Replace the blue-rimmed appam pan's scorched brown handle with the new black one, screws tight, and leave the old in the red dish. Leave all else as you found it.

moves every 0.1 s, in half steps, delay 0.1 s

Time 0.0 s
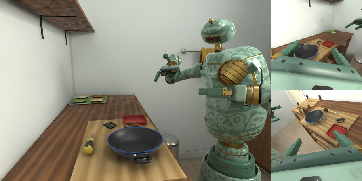C511 R541532505459549423415509552110e571543608 L560531406417507556555528579110e659567405

hold
R500498500
R493494497497502501500
R482486492491506500500e496498498
R470480489487508501500e496494498
R459470489481512503500e493492497
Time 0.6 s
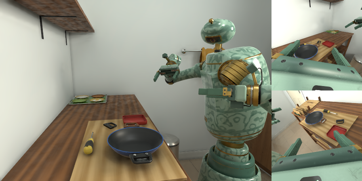C511 R539531504457547423416510553110e570543608 L560532406417507556555528579110e659567405

R449462487477514503500e492492494
R437454484473514506500e489490491
R431446483469514511500e487488490
R428438484466514514500e485488489
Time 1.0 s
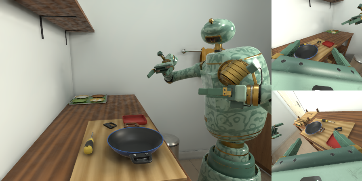C511 R528523501449533421421517558110e568541606 L560531406417507556555528579110e659567405

R426432485463514515500e486484487
R428428486463510519500e484482487
R434428487467504525500e484482487
R443432486470498528500e483482484
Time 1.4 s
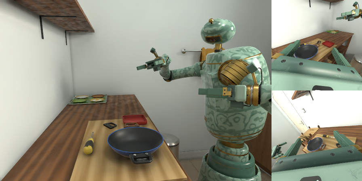C511 R512508497440505420424525560110e565537604 L560532406417507556555528579110e659567405

R455436483475492533500e484480482
R469448476483486534500e483478479
R481464472494480534500e483476479
R492486468503474534500
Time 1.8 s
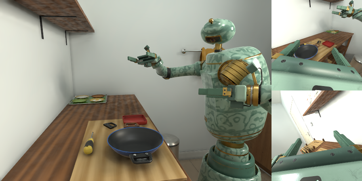C511 R502495493446478418416516551110e561531600 L560531406417507556555528579110e659567405

R499510467513470530500e485472480
R504536467526470525500e485468480 L502498501
R504562471538468519500e485468478
R498582484547470512500e487468479
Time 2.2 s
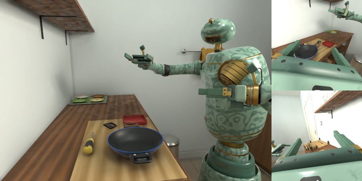C511 R501497486471478407406492532110e557525595 L560531406417507555555528579110e660567405

R491600500557476505500e487464479
R483610519562482498500e489464480
R475610537565490491500e491464481
R472608555566496487500e493466482
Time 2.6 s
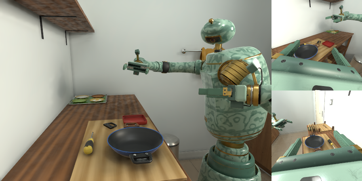C511 R499518486490515402402480507110e555519591 L560531406417507556555528579110e660567405

R468598569563504486500e493468482
R467584582562510483500e495470482
R468568589559514484500e496472483
R473554588553518484500e497476486
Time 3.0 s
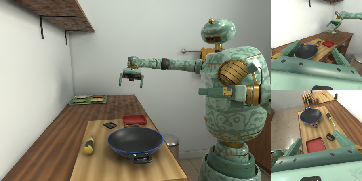C511 R491540500492560420401490502110e553512587 L560531406417507555555528579110e660567405

R478540582546520485500e497478486
R481528574540518489500e500482489
R486518563532516492500e498484490
R490510548523514492500e500486491
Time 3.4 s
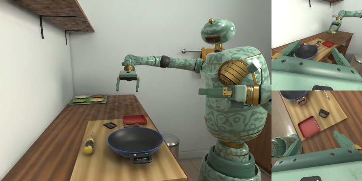C511 R486549519491584447401499514110e553508585 L560531406417507556555528579110e660567405

R495506533516510494500e498490490
R497502516510504498500e502498496
R499500506e499498497
hold
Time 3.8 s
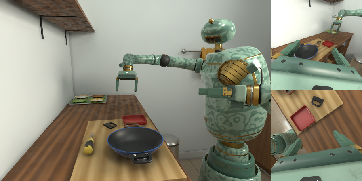C511 R484551526491590458402500522110e553506583 L560531406417507556555528579110e660567405

hold
hold
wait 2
R503498499
hold
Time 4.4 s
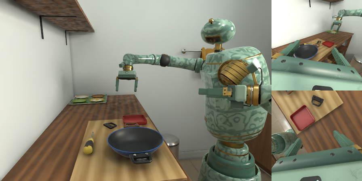C511 R484551527491591459402500522110e553506583 L560531406417507556555528579110e660567405

R502498501
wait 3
L500496500502500501500
L496490500504502502500
L492480503507504503500
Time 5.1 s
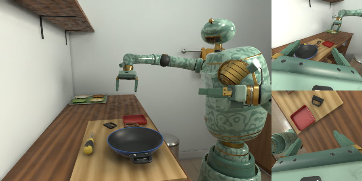C511 R484551527491591459402500522110e553506583 L560531406417507556555527579110e659567405

L489472506510506507500
L483462508514508508500
L480452511519512511500
R500498500 L475442517525518513500
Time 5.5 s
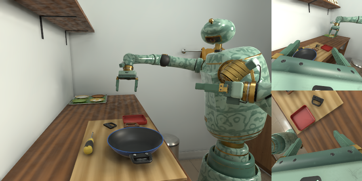C511 R484551527491591459402500522110e553506583 L557525407420499559558524578110e655568400

L471436522526522516500
L472432525528524516500
L473426527529528515500
L472424534529532513500
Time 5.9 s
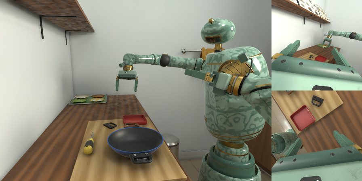C511 R484551527491591459402500522110e553506583 L551512412431479570568515572110e640571391

L472430540528534510500
L472438549526536505500
L474440554523538501500
L475440559520540498500e403480473
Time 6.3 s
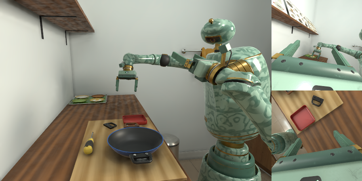C511 R484551527491591459402500522110e553506583 L545496421453460579584507554110e620571383

L473444562516540494500e401472477
L474466569510540487500e416472483
L476502577505540478500e437480494
L479528583500538474500e451490503
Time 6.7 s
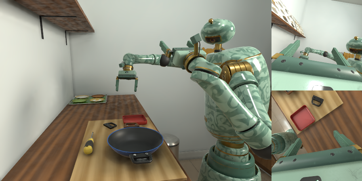C511 R484551527491591459402500522110e553506583 L539486435476452585597497526110e600565377

L485540585496538474500e454492506
L487536580492532488500e445494511
L489522571491522511500e431498523
L492510569490514533500e422498534
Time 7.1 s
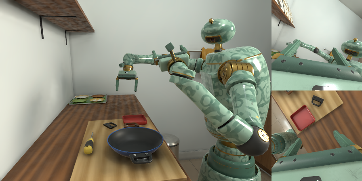C511 R484551527491591459402500522110e553506583 L535492453493457590598482499110e588563379

L495506572489512541500e419492537
L501504577485512544500
L505504583485514546500
L508506586482514547500e420462539
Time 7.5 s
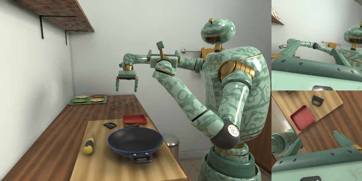C511 R484551527491591459402500522110e553506583 L534494469514466593599509488110e570561386

L513510586481514549500e423448536
L516514583479516550500e429442537
L517518581477516549500e434434537
L517522577476516551500e441426535
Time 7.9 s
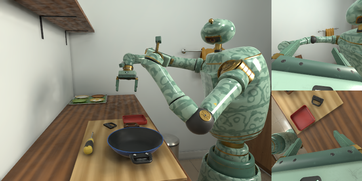C511 R484551527491591459402500522110e553506583 L536496487535488593587540473110e553551395

L515526570474516550500e448422534
L512530562472514549500e455418533
L507534553472514549500e465416531
L503534543472514549500e473414527
